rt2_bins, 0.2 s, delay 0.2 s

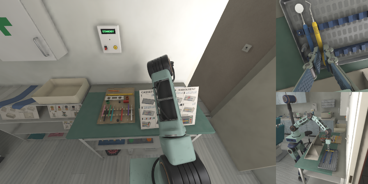R 629 -121 49, 0 -1 -100, 1 -100 1, 10. Base. Camera 3 131 682, 72 -3 -69, -4 -100 0

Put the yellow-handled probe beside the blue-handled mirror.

0 128 128 126 130 128 128 209 128 128 128
